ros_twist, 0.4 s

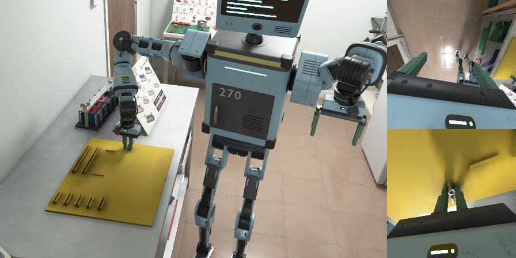R 180 -487 23, 0 -1 -100, 9 -100 1, 17. L 479 354 506, 0 0 -100, 0 -100 0, 110. Base. Camera 1564 244 1130, -81 -24 -54, -33 94 7

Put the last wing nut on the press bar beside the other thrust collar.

right_twist: {linear: {x: 0.000, y: -0.018, z: 0.059}, angular: {x: 0.00, y: 0.00, z: 0.00}}
right_gripper: {position: 0.000}
left_twist: {linear: {x: 0.000, y: 0.000, z: 0.000}, angular: {x: 0.00, y: 0.00, z: 0.00}}
left_gripper: {position: 0.110}
cmd_vel: {linear: {x: 0.000, y: 0.000}, angular: {z: 0.000}}
